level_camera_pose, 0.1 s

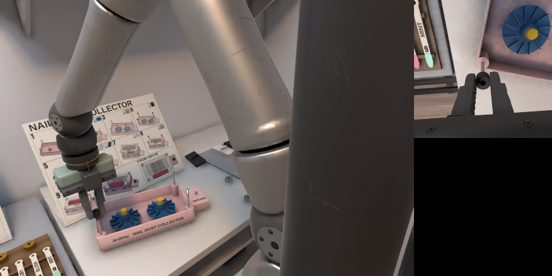R -272 378 503, 0 100 0, 76 0 65, 17. Base. Camera 492, -2 39 92, 100 5 0
R432595376500600500576500565017 B500500500

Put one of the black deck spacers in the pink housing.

R432595376500600500576500565000
